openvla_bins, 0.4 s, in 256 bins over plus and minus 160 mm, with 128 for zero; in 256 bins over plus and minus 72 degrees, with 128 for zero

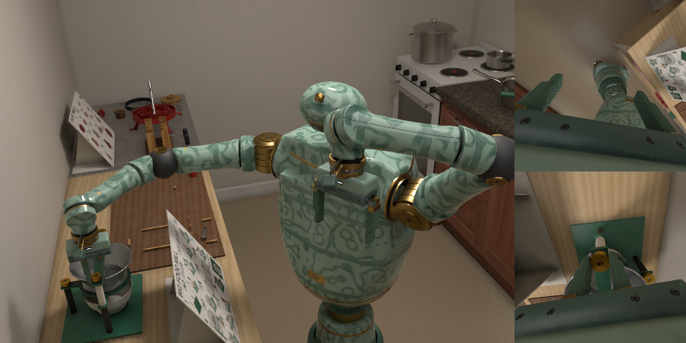R -447 288 1542, 7 88 47, -95 20 -23, 27. L 171 108 1103, 2 90 43, -74 -28 62, 110. Base. Camera 1168, -6 -88 -47

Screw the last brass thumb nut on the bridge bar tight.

128 128 128 134 206 170 39 128 128 128 128 128 128 255 128 128 128
